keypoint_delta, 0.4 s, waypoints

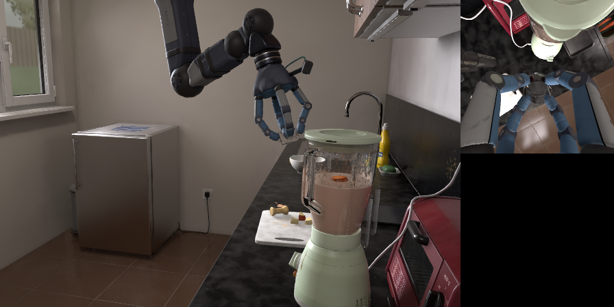R 130 132 908, 27 93 -24, -96 27 -6, 39, tips 0 -27 146, 29 0 146, 1 27 146, -27 0 146. Base. Camera 1271, 0 20 98, 100 -1 0

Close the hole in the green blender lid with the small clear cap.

R530435453494495484524492488t500513495i482499493m499480492r517501493
